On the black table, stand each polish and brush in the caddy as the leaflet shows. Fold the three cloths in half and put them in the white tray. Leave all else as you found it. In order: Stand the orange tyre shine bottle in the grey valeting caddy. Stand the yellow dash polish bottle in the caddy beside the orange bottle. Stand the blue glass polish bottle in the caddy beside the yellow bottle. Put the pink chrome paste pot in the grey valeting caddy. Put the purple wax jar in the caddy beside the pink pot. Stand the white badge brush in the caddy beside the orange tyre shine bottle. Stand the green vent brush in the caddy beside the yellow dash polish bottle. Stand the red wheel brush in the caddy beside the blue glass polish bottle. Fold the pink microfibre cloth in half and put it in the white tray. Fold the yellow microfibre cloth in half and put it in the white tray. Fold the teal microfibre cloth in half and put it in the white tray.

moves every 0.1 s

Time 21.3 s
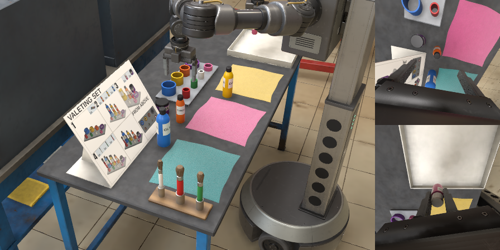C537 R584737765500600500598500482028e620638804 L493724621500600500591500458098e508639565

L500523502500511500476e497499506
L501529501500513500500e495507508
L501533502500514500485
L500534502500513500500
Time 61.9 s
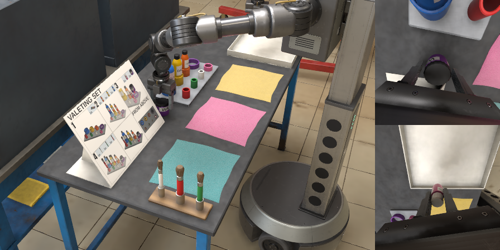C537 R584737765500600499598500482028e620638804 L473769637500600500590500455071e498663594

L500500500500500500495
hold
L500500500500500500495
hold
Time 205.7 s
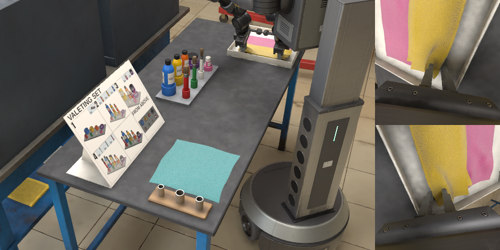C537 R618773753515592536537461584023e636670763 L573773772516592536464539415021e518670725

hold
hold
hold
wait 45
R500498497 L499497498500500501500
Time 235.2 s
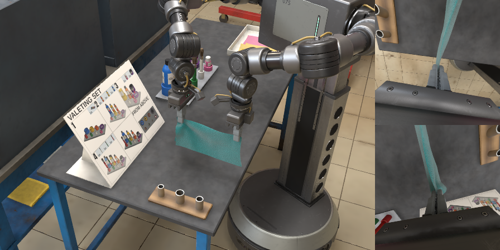C537 R496737569500600499451499413002e487645626 L543737543500600500549500587003e588642511

R528495519501507499500e497488508 L520495507500507499500
R527495519500507500500e497492507 L519494507500507499500
R527495519500507500500 L520494507500507500500
R527494518500507500500 L519495507500507500500
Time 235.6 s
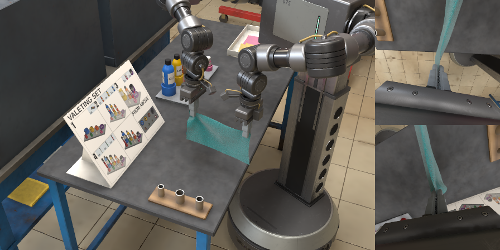C537 R507735577500600499443499418002e486642629 L551735545500600499557500582003e591640508

R527495518500507499500e499494504 L519496507500507500500
R528495517500507499500e502487501 L519495507500508499500
R528495518501507500500e504488497 L520495507500508499500
R528495518501507500500e504492496 L519494508500507500500
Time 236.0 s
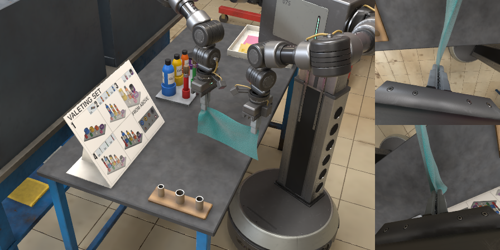C537 R517733584500600499435500424002e486638629 L559733548501600499566500575003e594638507

R527495517500507500500e503494497 L518495507500506500500
R524495515500507499500e502496498 L516495506501506500500
R518496511500505499500 L512497505501505500500
R511498507 L508498504500503500500
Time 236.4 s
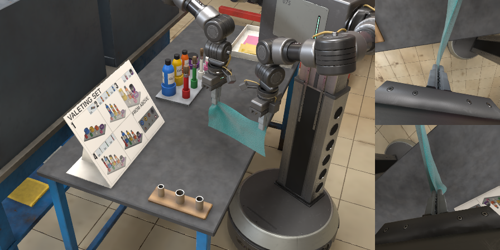C537 R527731589500600499429500430002e487637628 L565731550500600500571500570003e596636505

R505500504501501500500
R502500502 L501499501500501499500
R500500501500501500500
hold
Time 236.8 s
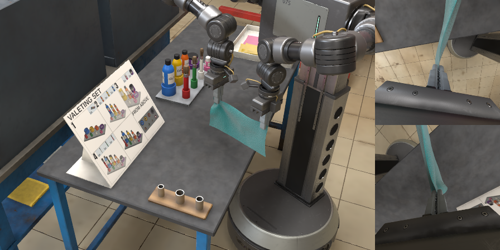C537 R528731590500600500428500431002e487637628 L566731551501600500573500569003e596636506

R500500500
hold
hold
hold
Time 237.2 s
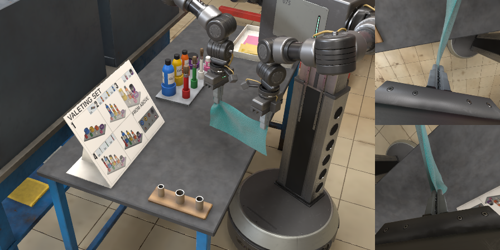C537 R528731590500600500428500431002e487637628 L566731551501600500573500569003e596636506

hold
hold
L500500500
hold
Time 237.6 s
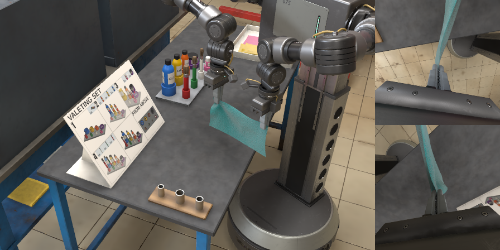C537 R528731590500600500428500431002e487637628 L566731551501600500573500569003e596636506

hold
hold
B498500500
B488500500
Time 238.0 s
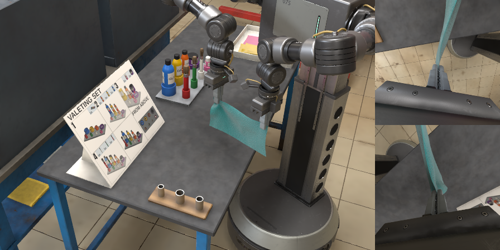C537 R528731590501600500428500431002e487637628 L566731551501600500573500569003e596636506

B472500500
B459500500
B456500500
L506497505499500501500 B460500500
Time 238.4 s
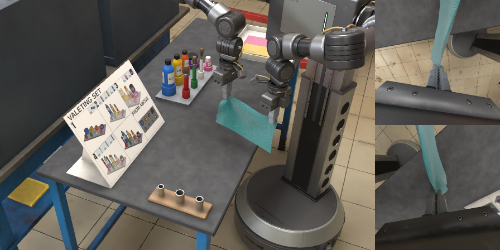C537 R539732600501600500428500431002e498637638 L577731561501600500573499569003e607636516

B472500500
B489500499
B500500496
B502500491
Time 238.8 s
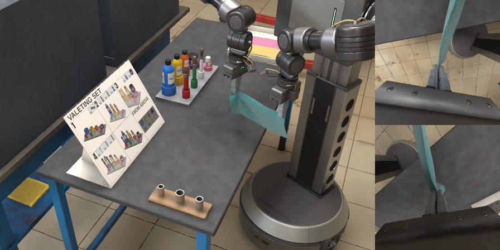C537 R545731606500600499428500431002e504637643 L582731566500600500573500569003e612636521

B501500485
B500500480
B499500475
L499500500 B500500469
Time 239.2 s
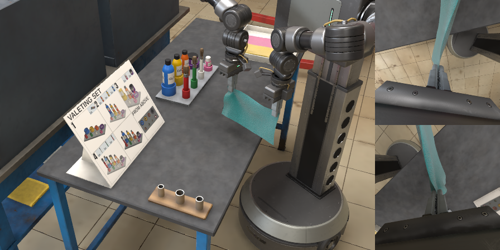C537 R542731611500600499424500435002e503637651 L578731570500600500576500564003e604636522

B500500464
R498501499 B500500459
B500500455
L502498503 B500500450
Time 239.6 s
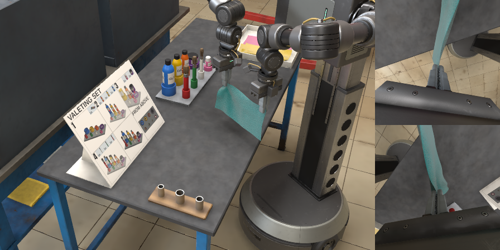C537 R537732623501600500417500445002e504637667 L567732577501600500584500555003e589636527

R501499502 B500500446
B500500440
B500500436
B500500434
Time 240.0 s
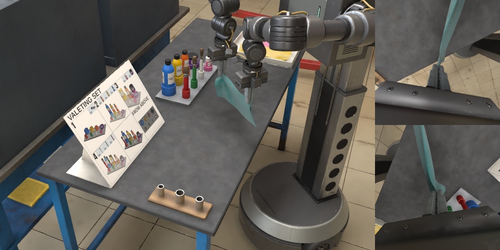C537 R533731641500600500408500460002e508637691 L555731591500600500592500539003e567636539

L500500501 B500500430
B500500427
B500500423
R500500501 B500500421
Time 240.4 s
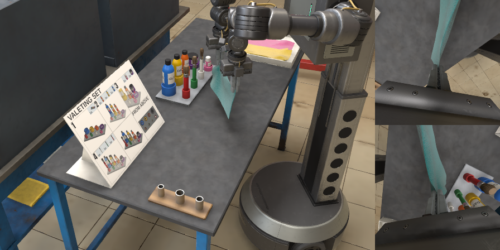C537 R533731665500600499402500481002e520637719 L543731611500600500598500518003e544636557

B500500419
B500500419
B500500417
B500500414
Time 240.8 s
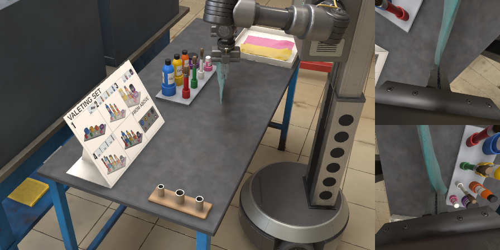C537 R538731688500600499400500502002e539637746 L536731633500600499600500497003e523636583

B500500413
B500500412
B500500413
B500500413
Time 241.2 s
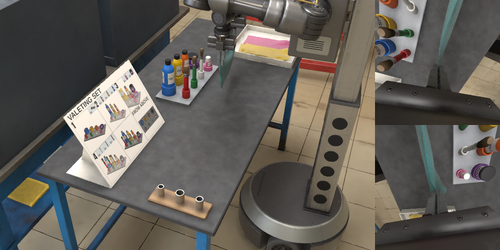C537 R552731716500600499405500531002e567637769 L535731664500600499595500468003e509636616

B500500414
B500500415
B500500417
B500500418
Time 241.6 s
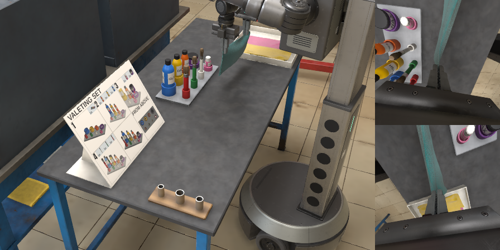C537 R571731736500600499416500554002e598637784 L541731690500600499584500445003e504636651

B500500419
B500500421
B500500424
B500500429
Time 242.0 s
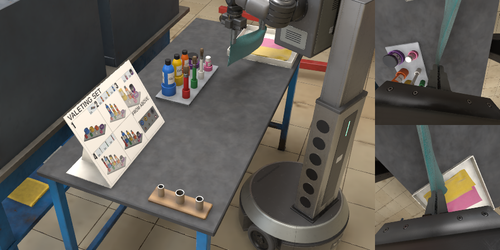C537 R592731750499600499431500573002e630637790 L552731712500600499568500427003e507636683

B500500431
B500500435
B500500438
B500500441
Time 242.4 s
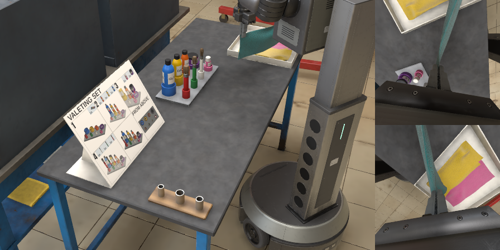C537 R612731757499600500447500585002e657637789 L566731728500600500553500415003e515636708

B500500446
B500500451
B500500457
B500500460
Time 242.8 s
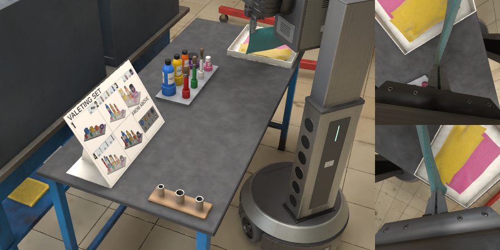C537 R628731760499600500460500592002e678637785 L578731739500600500539500408003e525636727

L499500499 B500500466
R499500500 B500500471
B500500476
B500500482
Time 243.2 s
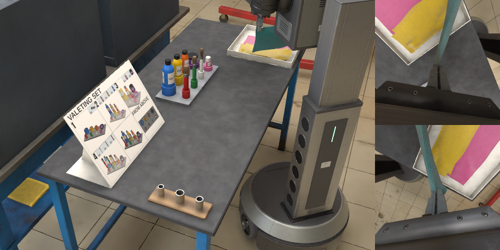C537 R638731761499600500469500595002e689637781 L586731744500600500531500405003e532636737

R499499499 L499500499 B500500487
B500500493
hold
R500500500
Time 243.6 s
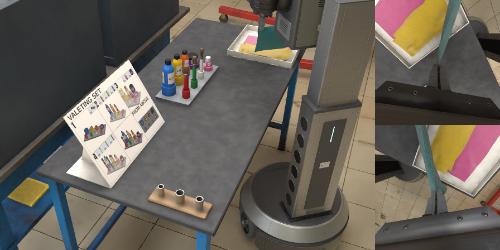C537 R640731761499600500471500596002e692637780 L588731745499600500528500404003e534636739

hold
hold
L500499500
hold
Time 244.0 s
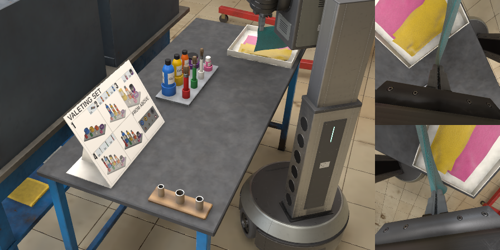C537 R640731761499600500471500596002e692637780 L588731745500600500528500404003e534636739

hold
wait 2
R501500502501501500500 L500500504501501500500
R502500506501503500500 L500500510501502500500
R503500511502505500500 L500500519502504500500
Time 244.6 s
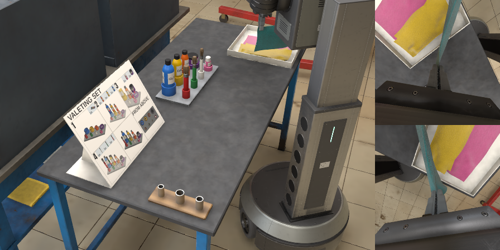C537 R640731762499600501473499596002e692637780 L588731747500600501527501404003e534636739

R503500515503507500500 L501501527503506501500
R504500519504508500500 L501501533504508501500
R505500521504509501500 L501501536504509501500
R504500521504509501500 L501500538504509500500
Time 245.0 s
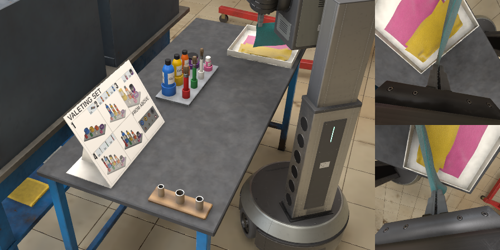C537 R642731769499600505483495598002e695637780 L588732759499600505518505402003e536637740

R504501521504509501500 L502500538504509501500
R504501521504509500500 L502500538505509501500e511498504
R504500522504509500500 L502500539505509500500e512498504
R503500521505509500500 L502500539505509500500
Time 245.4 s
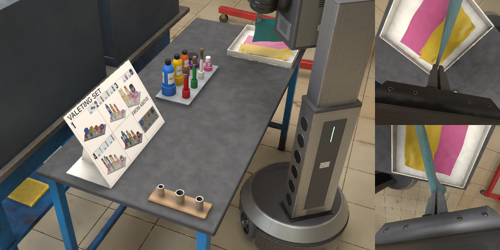C537 R643732777499599510495490599002e697637780 L589732774499599510505510401003e540637742

R503500521505509500500 L503500539505509500500
R502501521504510500500 L503500539505509500500
R502500522504510500500 L503500539504509500500
R502500521504509499500 L503500539504509500500
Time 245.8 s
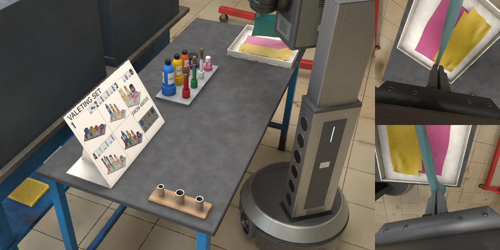C537 R644732785501599516508484598002e697638780 L590732789501599516493516401003e545638744

R502500521505509499500e496498500 L504500539505510500500
R501501521505509499500e494499500 L504500538505509499500
R501500522505509500500e495500500 L504500538505509499500
R501500522504509499500e494501500 L505501538505509499500
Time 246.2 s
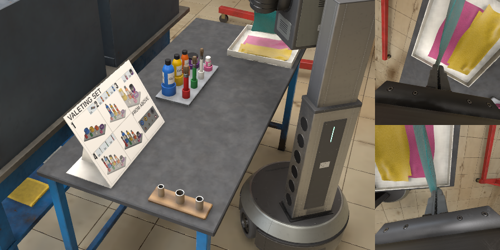C537 R645732794504598521519478596002e695638780 L591732804504598521481521404003e552640746

R501500521504509499500e493501500 L505501538505509499500
R501501521504510499500e489499499 L506500539504509499500
R500501521504510499500e487495498 L505500539504509499500
R500500520504509499500e487494498 L505501536504509499500
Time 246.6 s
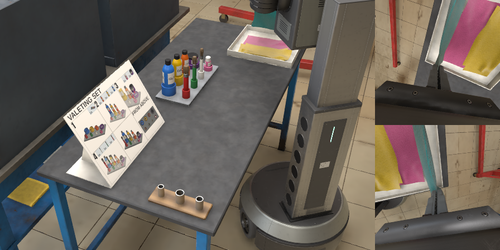C537 R645733802509596525531473591002e692637780 L593732819509597525470526408003e562645748

R499499518504507499500e487495498 L505500532504508499500
R500499514503506499500 L504500524503505499500
R500500509502504499500 L503500516503503499500
L501499508
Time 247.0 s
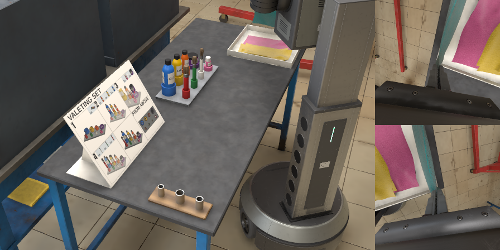C537 R645732808512595528538469587002e688636779 L595733829512595528463530412003e573651749

R500500501 L500499502501501500500
hold
hold
hold
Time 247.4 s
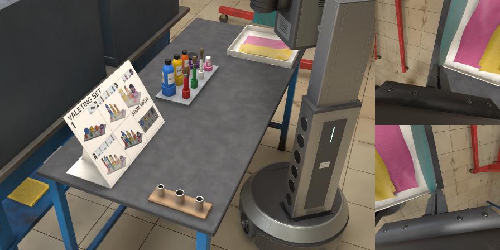C537 R645732808512595528538469587002e688636779 L595732830513595528462531413003e573651749

L500500501
hold
hold
hold
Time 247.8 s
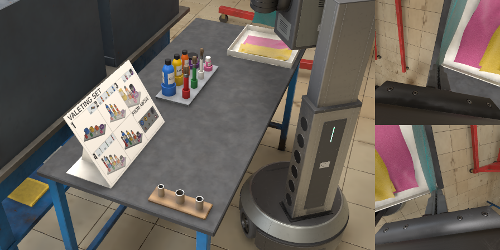C537 R645733808512595528538469587002e688636779 L595732830513595528462531413003e573651749

hold
hold
hold
hold
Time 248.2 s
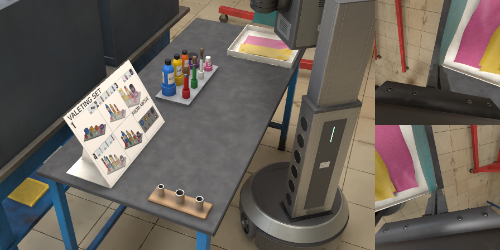C537 R645733808512595528538469587002e688636779 L595732830513595528462531413003e573651749

hold
hold
R500502499 L500503499
R500506499 L500506499500499500500
R500511499 L500511499
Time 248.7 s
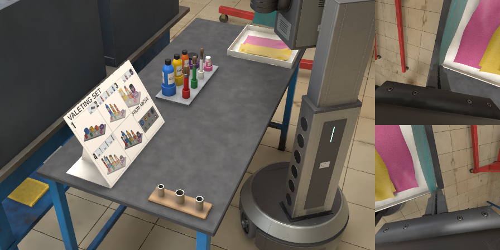C537 R645733808512595528538469587002e688637779 L595734830512595528462531413003e573652749

R500516499 L500515499
R500520498 L500520498
R500521496 L499522497
R498521493 L498521494501500500500
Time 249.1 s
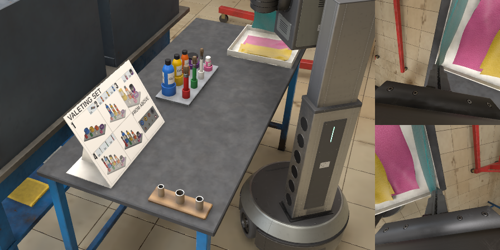C537 R645741807512595528538469587002e687642780 L595741829512595528463531413003e573657749

R497519491502500500500 L496520491502500500500
R495518487502500499500 L495517488502500499500
R493516485503500499500 L493516486502500499500
R493515484 L493515485503500499500
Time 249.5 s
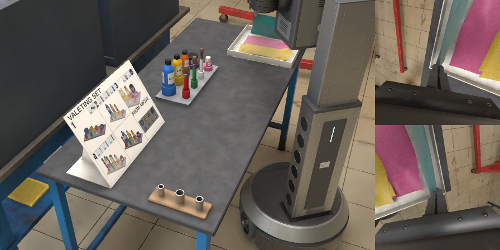C537 R643748803513594531538467586002e683648780 L593748825513594531463533413003e564659749

R494515485502500499500e484510498 L494515484503500499500
R494515485502500498500 L494515484503500499500
R494515485503500498500 L493514485e475509494
R493515485503500499500 L493515485502500499500e476511494
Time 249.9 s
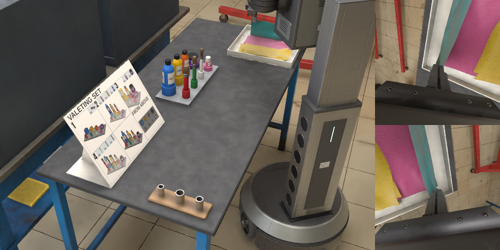C537 R641754797515593533537463585002e677652779 L591754819514593534463537415003e554660747

R493515485503500499500 L493515485502501498500e476509493
R494516485503501499500 L494516485503501498500
R493514485503501499500 L493514486503500499500
R494515484502500499500 L493516484503500499500
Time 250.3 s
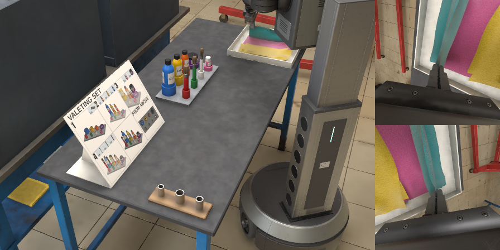C537 R638760791516591537537460584002e671658778 L588760813516591537464541416003e545664745

R493514485502500499500 L493515484502500499500
R493515484503500499500 L493515484502500499500
R493514484503500499500 L493513485502500499500
R494512484502500499500 L493513484502500499500
